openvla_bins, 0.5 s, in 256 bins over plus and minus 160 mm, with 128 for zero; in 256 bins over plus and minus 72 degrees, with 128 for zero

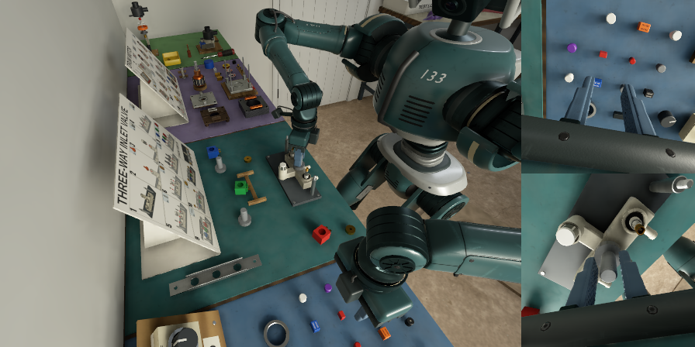R 118 -46 805, 2 70 71, 37 -67 65, 27. L 163 222 456, 3 70 71, 33 67 -67, 34. Base. Camera 617, -3 -70 -71

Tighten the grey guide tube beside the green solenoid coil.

128 128 128 130 182 182 26 128 128 128 128 128 128 78 128 128 128
